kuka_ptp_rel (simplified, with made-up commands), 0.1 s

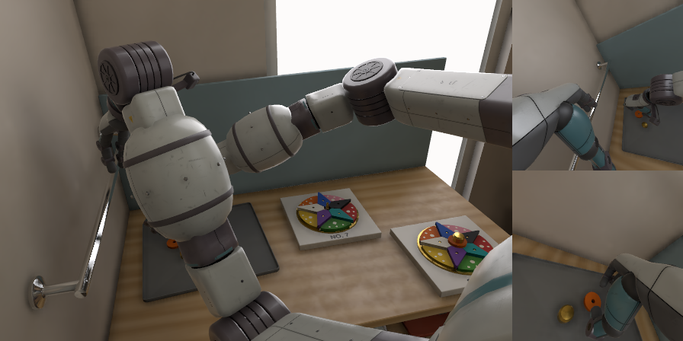R joints 92 25 -114 66 82 -26 20, 871 -65 34, 3 1 -100, 85 53 3, 28, tips 24 24 133, 24 92 135, 9 54 93. L joints 54 -10 -6 106 -10 -115 3, 723 71 360, 0 0 -100, -100 0 0, 119, tips 21 14 152, 30 -130 154, 6 -130 154. Torso joints 561. Base. Camera 104 377 723, 60 -63 -50, -74 -67 -5

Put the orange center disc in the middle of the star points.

R: PTP_REL {A1 -0.80, A2 -0.34, A3 0.21, A4 -0.87, A5 0.02, A6 0.37, A7 -0.50}
R: GRIP(28.6)
